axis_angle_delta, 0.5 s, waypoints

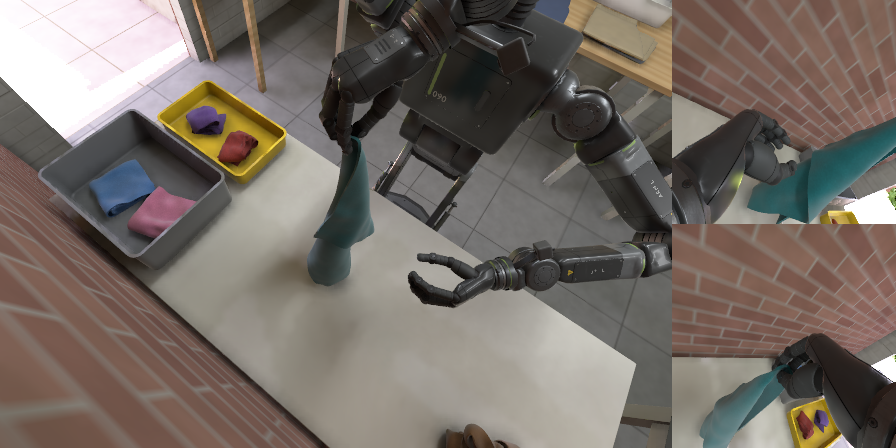R 452 -48 542, 22 -3 -98, 82 -54 20, 0, tips 16 49 121, 28 55 125, 5 55 125, -12 50 121, -28 52 109. L 439 144 301, 17 -98 -12, -99 -17 0, 26, tips 15 -26 125, 21 -67 126, 4 -67 125, -12 -68 122, -27 -70 109. Base. Camera 713 95 892, -38 -21 -90, -60 79 7

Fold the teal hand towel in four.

right position: 0.0 0.0 0.0; thumb: 0.3 2.3 -1.3; index: -0.8 -1.7 -0.8; middle: 0.0 -0.8 -0.4; ring: 0.0 0.0 0.0; little: 0.0 0.1 0.0
left position: 0.0 0.0 0.0; rotation: 0.53 0.13 -0.84 0.2; gripper: 2.6; thumb: 0.0 0.1 0.0; index: 0.0 0.0 0.0; middle: 0.0 -0.1 0.0; ring: 0.0 0.0 0.0; little: 0.0 0.0 0.0
base: 0.0 0.0 0.0
